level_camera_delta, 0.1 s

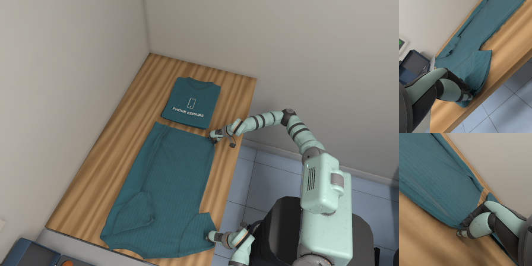R 136 1247 775, -5 100 2, -96 -6 29, 0, tips 10 29 106, 15 41 105, 4 43 106. L 124 1248 276, -2 100 1, 96 2 -28, 0, tips 12 -35 105, 18 -44 106, 3 -43 105. Base. Camera 2061, 4 83 55, 100 -5 0

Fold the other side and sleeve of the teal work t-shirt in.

R500503500500500500499t504523492i501489496m501492496 L500502500500500500500t503479492i498514494m501507497
